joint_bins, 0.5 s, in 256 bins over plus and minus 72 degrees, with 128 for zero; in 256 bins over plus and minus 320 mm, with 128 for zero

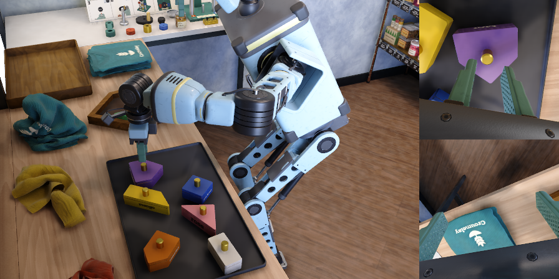R joints 28 129 33 126 139 -87 47, 324 -285 261, 0 0 -100, 0 100 0, 110. L joints 147 61 -114 99 -78 87 27, 510 376 98, 0 0 -100, -15 -99 0, 31. Torso joints 372. Base. Camera 495 1389 909, -14 -78 -61, -99 17 1

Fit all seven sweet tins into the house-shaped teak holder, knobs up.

128 128 128 128 128 128 128 255 128 128 128 128 128 128 128 73 128 128 128 128
